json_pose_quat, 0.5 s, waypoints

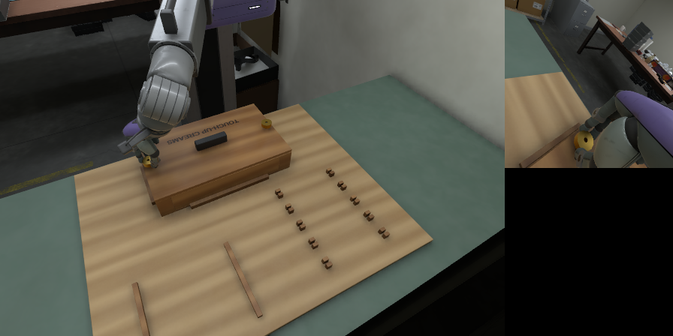R 526 -358 898, 1 0 -100, -91 -40 -1, 19, tips 14 29 121, 24 64 123, 5 63 122, -8 29 64, -17 31 56. Base. Camera 1038 -351 1384, -59 30 -75, 46 89 0
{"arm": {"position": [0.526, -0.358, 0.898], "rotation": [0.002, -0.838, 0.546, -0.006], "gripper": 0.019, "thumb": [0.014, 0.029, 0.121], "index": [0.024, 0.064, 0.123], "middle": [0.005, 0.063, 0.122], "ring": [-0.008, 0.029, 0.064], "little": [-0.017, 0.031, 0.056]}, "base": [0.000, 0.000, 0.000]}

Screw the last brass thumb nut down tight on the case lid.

{"arm": {"position": [0.527, -0.360, 0.898], "rotation": [-0.001, -0.715, 0.699, -0.002], "gripper": 0.022, "thumb": [0.014, 0.027, 0.122], "index": [0.024, 0.066, 0.123], "middle": [0.006, 0.065, 0.123], "ring": [-0.009, 0.029, 0.064], "little": [-0.017, 0.031, 0.057]}}
